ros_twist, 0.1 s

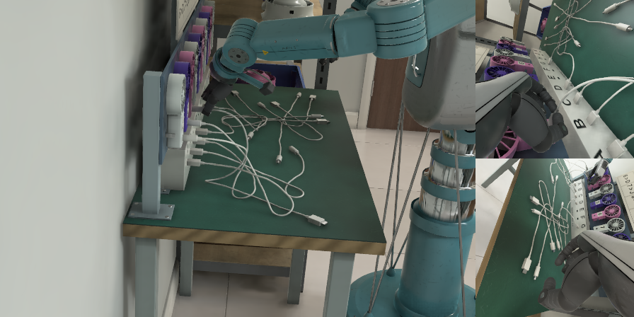R 327 -325 101, 35 -20 -92, 51 86 0, 15, tips 18 26 106, 17 68 108, 7 43 74. L 608 277 131, 47 2 -88, -3 100 1, 0, tips 19 -35 106, 20 -53 106, 7 -44 69. Base. Camera 454 1626 605, 5 -92 -39, -99 -8 6

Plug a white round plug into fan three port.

right_twist: {linear: {x: 0.000, y: 0.000, z: 0.000}, angular: {x: 0.00, y: 0.00, z: 0.00}}
right_gripper: {position: 0.015}
right_thumb: {thumb_x: 0.000, thumb_y: 0.000, thumb_z: 0.000}
right_index: {index_x: 0.000, index_y: 0.000, index_z: 0.000}
right_middle: {middle_x: 0.000, middle_y: 0.000, middle_z: 0.000}
left_twist: {linear: {x: -0.007, y: 0.000, z: 0.002}, angular: {x: 0.00, y: 0.00, z: 0.00}}
left_gripper: {position: 0.001}
left_thumb: {thumb_x: -0.004, thumb_y: 0.014, thumb_z: 0.000}
left_index: {index_x: -0.003, index_y: -0.017, index_z: 0.002}
left_middle: {middle_x: 0.000, middle_y: 0.003, middle_z: 0.013}
cmd_vel: {linear: {x: 0.000, y: 0.000}, angular: {z: 0.00}}
